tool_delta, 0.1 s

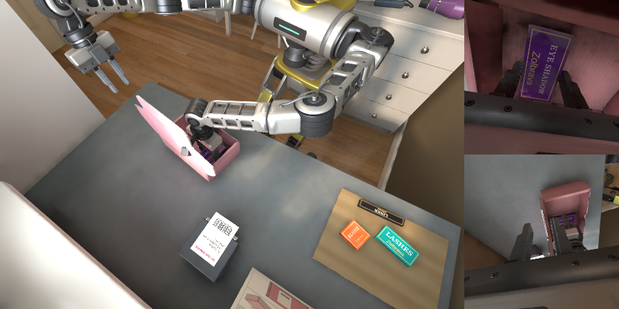R -338 438 486, 23 96 -16, 66 -4 75, 29. L -113 671 394, 0 100 0, -74 0 67, 57. Base. Camera 1459, -4 87 49, 100 5 0

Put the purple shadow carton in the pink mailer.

R500500500 L500500510500500500513
